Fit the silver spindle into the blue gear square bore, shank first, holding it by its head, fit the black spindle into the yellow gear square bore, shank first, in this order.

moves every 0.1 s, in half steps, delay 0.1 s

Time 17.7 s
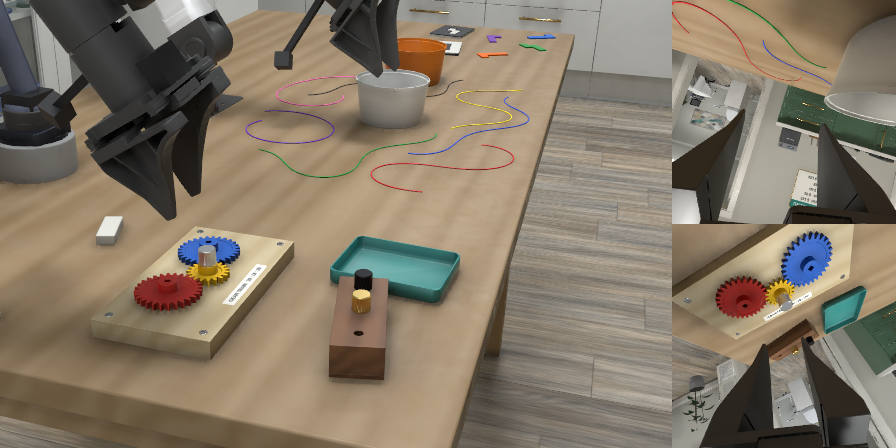C525 R469579423553585498531483593034 L521575542577554465534512593075

R500506517470452510500
R501502513478462506500
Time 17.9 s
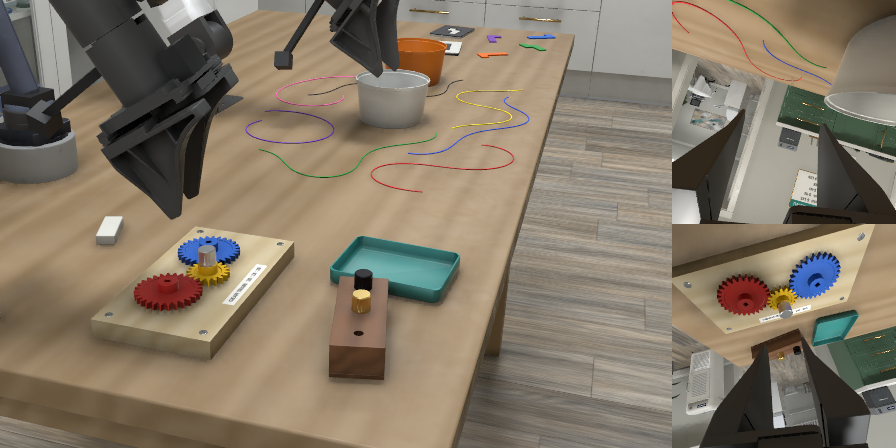C525 R469580425551586497515494599034 L521575542577554465534512593075

R501500509485476505500
R502500505493488502500
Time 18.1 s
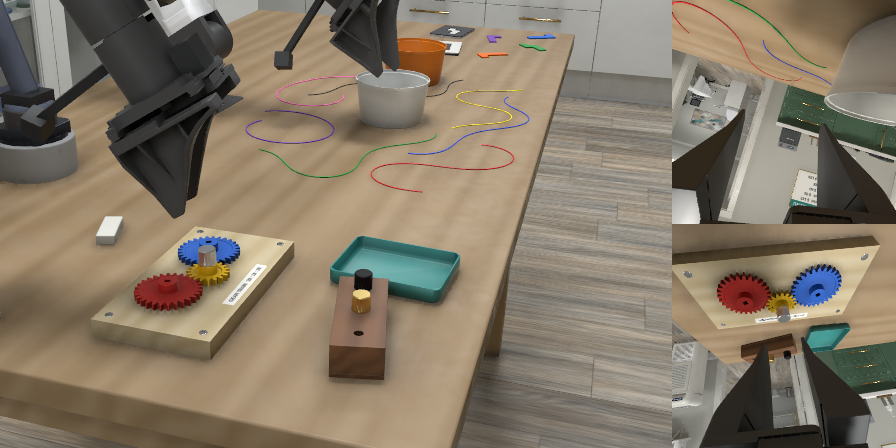C525 R469580426549587498506500600034 L521575542577554465534512593075

hold
hold
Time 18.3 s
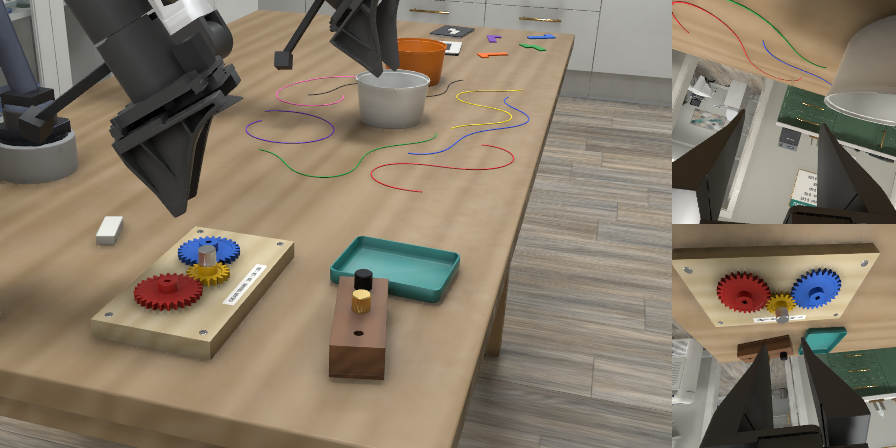C525 R469580426549587498505500600034 L521575542577554465534512593075

R504520500499496502500
R509542499500492504500
R512556498500492504500
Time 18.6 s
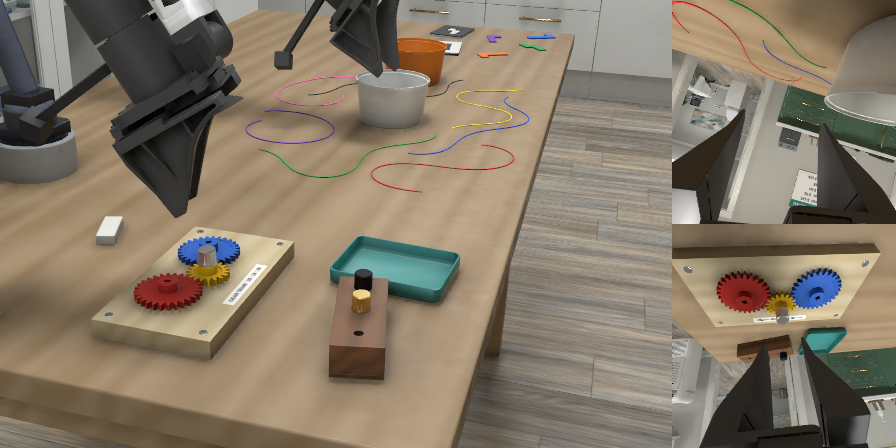C525 R470582426549587498503500600034 L521575542577554465534512593075

R512556496500494504500
R513548494
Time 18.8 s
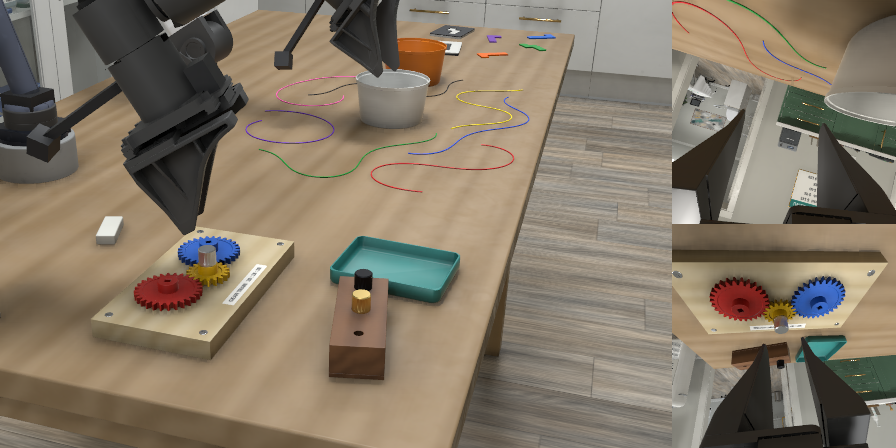C525 R471587426548588500501500600034 L521575542577554465534512593075

R510540496499500502500
R505526498
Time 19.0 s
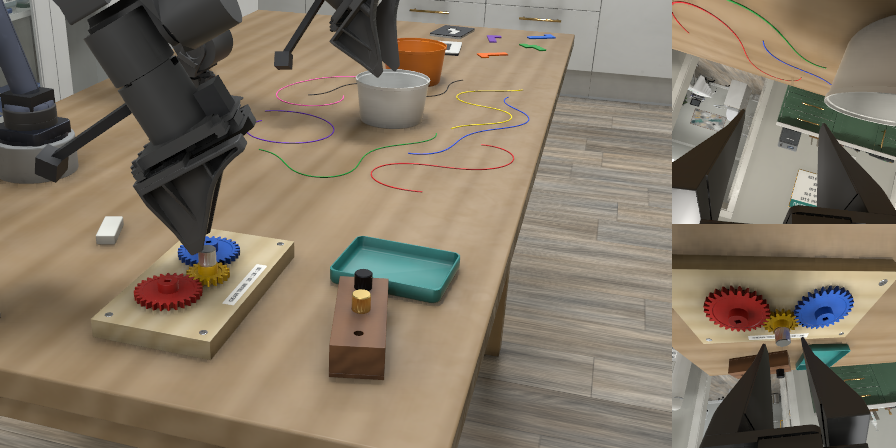C525 R473591426548588500500500600034 L521575542577554465534512593075

hold
hold
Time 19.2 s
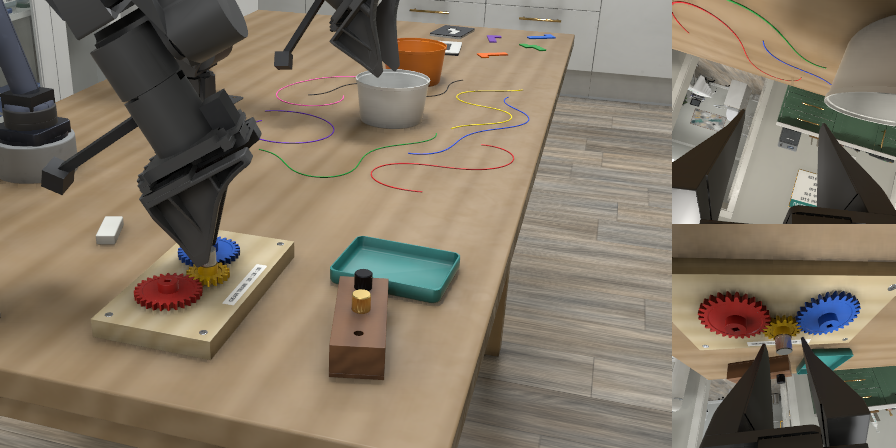C525 R473592426548588500500500600034 L521575542577554465534512593075

hold
R496508499500500500466
hold
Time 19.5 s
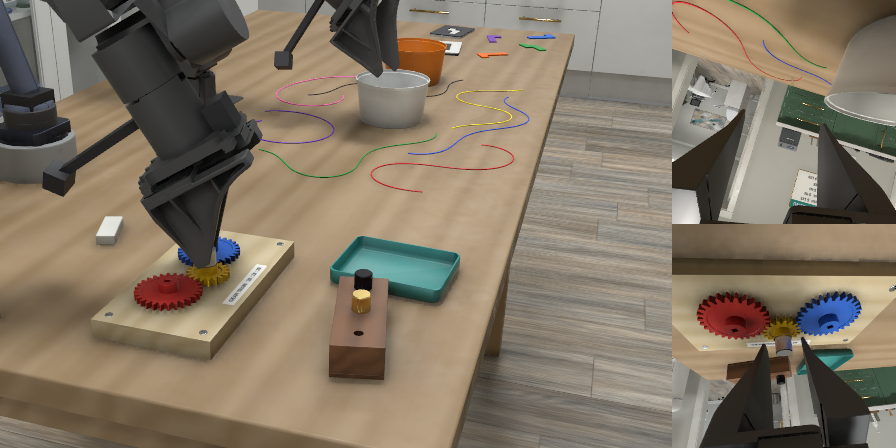C525 R473592426548588500500500600034 L521575542577554465534512593075

hold
hold
